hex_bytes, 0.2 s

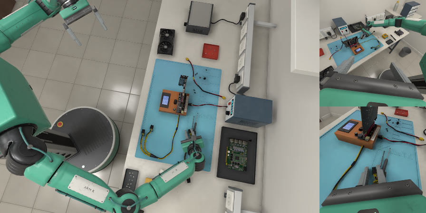R 160 1096 165, -7 63 77, 95 -19 24, 23. L -276 680 493, 47 63 -63, -82 3 -58, 110. Camera 1116, 0 96 27, 100 0 0

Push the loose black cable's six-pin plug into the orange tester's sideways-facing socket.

80F7D68048018007FFCA67FE8007FD7FC7FB7FE000
